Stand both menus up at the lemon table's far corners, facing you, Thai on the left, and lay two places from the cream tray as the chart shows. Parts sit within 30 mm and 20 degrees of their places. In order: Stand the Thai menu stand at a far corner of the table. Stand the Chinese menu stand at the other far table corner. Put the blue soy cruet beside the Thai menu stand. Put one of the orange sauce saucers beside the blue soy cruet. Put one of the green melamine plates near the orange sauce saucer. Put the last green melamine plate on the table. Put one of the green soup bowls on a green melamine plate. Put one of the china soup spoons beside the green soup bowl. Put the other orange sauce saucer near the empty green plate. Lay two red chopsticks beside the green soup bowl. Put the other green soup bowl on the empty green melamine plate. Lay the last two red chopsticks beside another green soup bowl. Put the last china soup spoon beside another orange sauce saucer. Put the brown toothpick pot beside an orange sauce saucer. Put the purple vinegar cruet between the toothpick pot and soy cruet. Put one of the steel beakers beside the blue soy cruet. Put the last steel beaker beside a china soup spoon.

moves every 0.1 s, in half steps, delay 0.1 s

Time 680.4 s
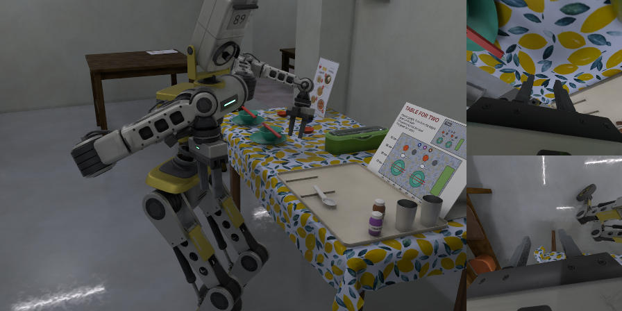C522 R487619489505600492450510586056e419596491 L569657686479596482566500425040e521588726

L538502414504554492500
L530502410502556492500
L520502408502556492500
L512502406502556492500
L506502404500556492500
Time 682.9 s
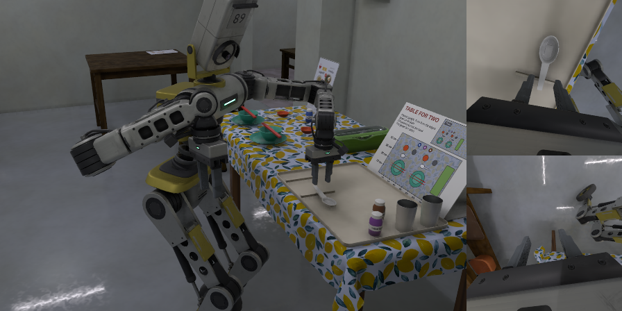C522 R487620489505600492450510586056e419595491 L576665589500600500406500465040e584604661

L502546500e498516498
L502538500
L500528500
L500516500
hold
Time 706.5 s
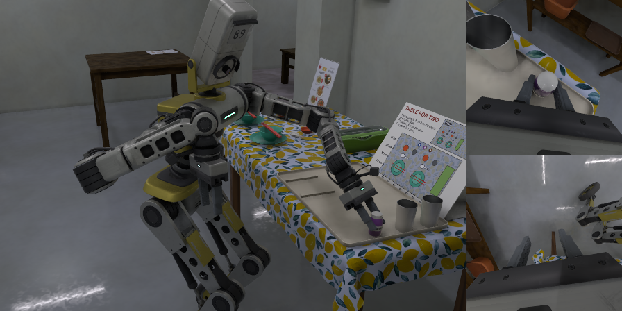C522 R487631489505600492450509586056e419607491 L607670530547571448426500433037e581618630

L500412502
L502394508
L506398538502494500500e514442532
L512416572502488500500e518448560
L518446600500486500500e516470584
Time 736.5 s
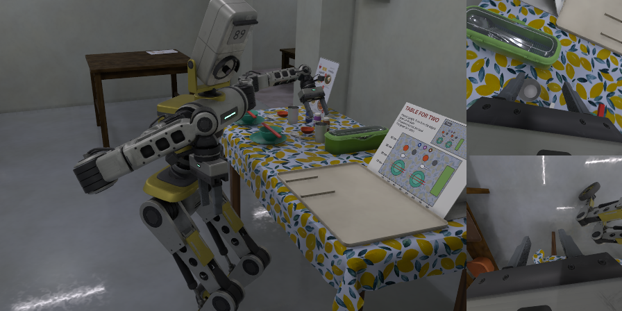C522 R487631489505600492450510586056e419606491 L597642722524581447408501460076e516607726

L450454400536536510500e486478502
L450456398534534510500e500486500
L452454400534532508500e510476498
L452456402532530506500e518452496
L454458404530528504500e522442494
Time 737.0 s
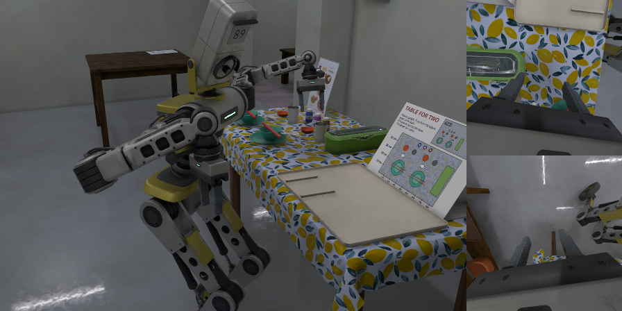C522 R487631489505600492450510586056e419607491 L584629695504597475400502492076e516598726

L458460410528526504500e534442490
L464466420524522504500e542450488
L470474432520518502500e544462486
L478480452512514502500e534476490
L488492478504506502500
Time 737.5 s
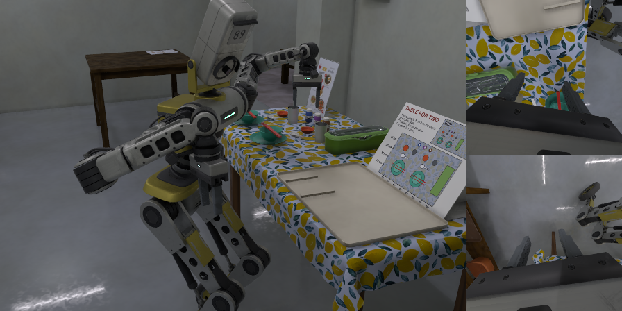C522 R487631489505600492450510586056e419607491 L573619674500600500401500512076e526586723

hold
L500500498
hold
hold
hold
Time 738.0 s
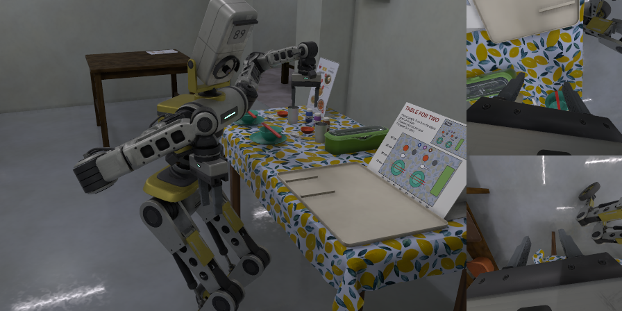C522 R487631489505600492450509586056e419607491 L573618672500600500401500514076e527586723

hold
hold
hold
hold
hold
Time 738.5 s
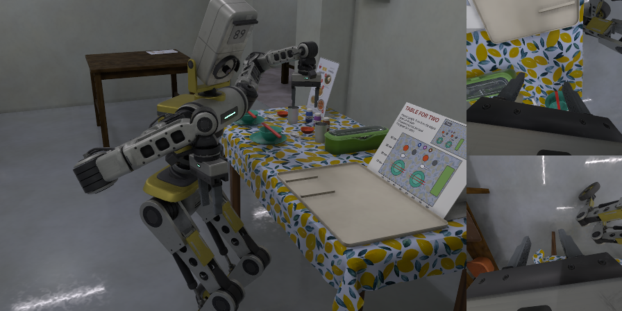C522 R487631489505600492450509586056e419607491 L573618672499600500401499514076e527586723

hold
hold
hold
hold
hold
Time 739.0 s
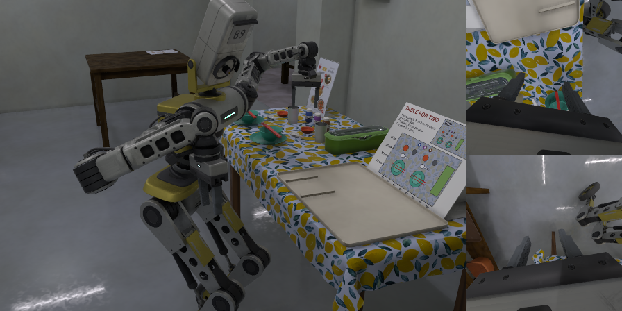C522 R487631489505600492450509586056e419607491 L573618672499600500401499514076e527586723

done
